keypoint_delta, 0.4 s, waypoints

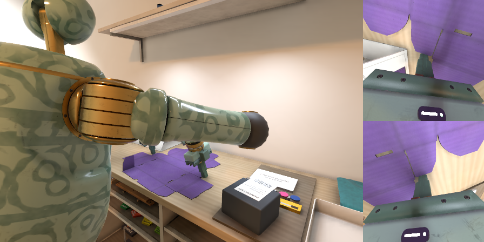R 88 379 712, 28 96 6, 68 -24 69, 0. L -161 379 972, 7 96 29, -72 25 -65, 0. Base. Camera 394, 0 21 98, 100 1 0

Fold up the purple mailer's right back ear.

R497471503485502516486502516 L504505496502501496502501496 B500500500
